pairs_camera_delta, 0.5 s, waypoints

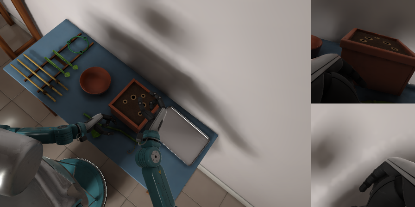R -34 -24 845, -51 -78 36, 86 -46 23, 19, tips 15 23 124, 15 70 125, 6 43 74. L -200 114 1064, 72 42 55, -24 90 -36, 21, tips 15 -22 124, 15 -72 125, 6 -44 74. Base. Camera 1100, 13 -34 -93

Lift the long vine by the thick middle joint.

R: position x=+0 y=+0 z=+0 grip=-1 thumb thumb_x=+0 thumb_y=+1 thumb_z=+0 index index_x=+0 index_y=+0 index_z=+0 middle middle_x=+0 middle_y=+1 middle_z=+0 | L: position x=+6 y=+6 z=+22 rotation rx=-0.6 ry=+0.2 rz=+0.4 grip=-9 thumb thumb_x=+0 thumb_y=-8 thumb_z=-1 index index_x=+0 index_y=+7 index_z=-1 middle middle_x=-1 middle_y=+0 middle_z=+0
